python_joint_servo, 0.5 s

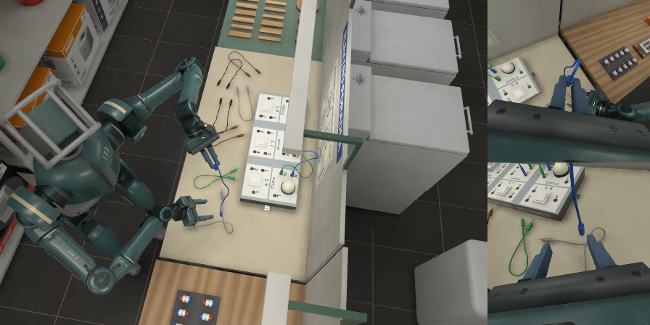R joints 71 11 -94 101 -149 47 54, 450 166 133, 46 65 -60, 82 -57 0, 60. L joints 118 71 -82 124 -90 75 39, 451 236 419, 68 -24 -70, -33 -94 1, 11. Torso joints 409. Base. Camera 829 -239 1572, -23 41 -88, 85 53 3
right.servo_j([1.245, 0.193, -1.638, 1.761, -2.609, 0.822, 0.934])
right.gripper.move(0.060)
left.servo_j([2.059, 1.233, -1.439, 2.166, -1.576, 1.318, 0.677])
left.gripper.move(0.011)
torso.move(0.409)
base.move(0.000, 0.000, 0.000)

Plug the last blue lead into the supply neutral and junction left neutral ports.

left.gripper.move(0.000)
